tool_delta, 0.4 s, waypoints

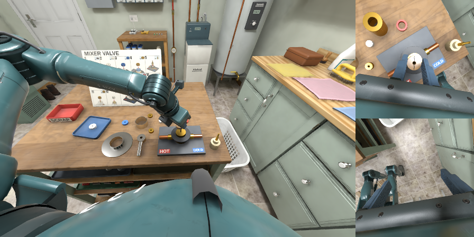R 480 214 123, 0 100 0, 99 0 -17, 110. L 8 349 316, 28 91 32, 75 0 -66, 31. Base. Head 10 46. Camera 469, 0 72 70, 100 0 0

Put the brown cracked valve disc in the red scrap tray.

R500499499 L446370466514499471469 B500500500
